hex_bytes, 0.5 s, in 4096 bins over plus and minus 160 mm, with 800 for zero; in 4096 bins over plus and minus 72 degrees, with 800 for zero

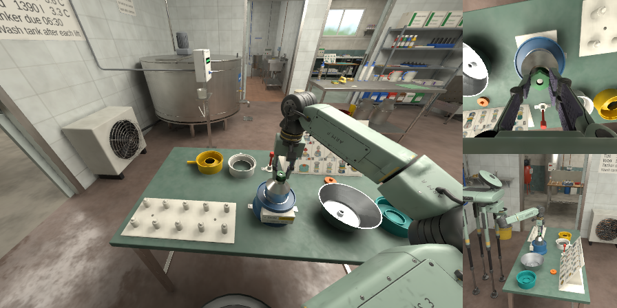R 181 383 415, 0 100 0, -98 0 21, 33. Base. Camera 587, 0 58 81, 100 0 0

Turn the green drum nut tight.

8008008008007FEE28CD5800800800
